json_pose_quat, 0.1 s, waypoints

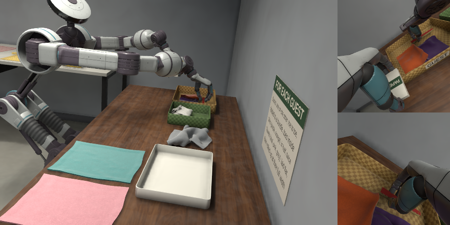R 964 193 845, 12 0 -99, 99 5 12, 11, tips 22 41 153, 30 72 154, 6 72 154. L 721 377 944, 0 -1 -100, -100 0 0, 84, tips 21 -6 153, 30 -111 155, 5 -111 154. Base. Camera 1027 -1728 1402, -13 93 -33, 98 17 9
{"right": {"position": [0.964, 0.193, 0.845], "rotation": [0.045, 0.688, 0.723, 0.041], "gripper": 0.011, "thumb": [0.022, 0.041, 0.153], "index": [0.030, 0.072, 0.154], "middle": [0.006, 0.072, 0.154]}, "left": {"position": [0.721, 0.377, 0.944], "rotation": [0.000, 0.708, -0.707, 0.003], "gripper": 0.084, "thumb": [0.021, -0.006, 0.153], "index": [0.030, -0.111, 0.155], "middle": [0.005, -0.111, 0.154]}, "base": [0.000, 0.000, 0.000]}

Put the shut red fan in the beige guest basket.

{"right": {"position": [0.964, 0.193, 0.835], "rotation": [0.041, 0.688, 0.723, 0.041], "gripper": 0.000, "thumb": [0.022, 0.053, 0.149], "index": [0.030, 0.064, 0.152], "middle": [0.006, 0.068, 0.153]}, "left": {"position": [0.721, 0.377, 0.945], "rotation": [0.000, 0.712, -0.702, 0.004], "gripper": 0.070, "thumb": [0.022, -0.019, 0.153], "index": [0.030, -0.104, 0.155], "middle": [0.006, -0.106, 0.154]}, "base": [0.000, -0.001, 0.000]}
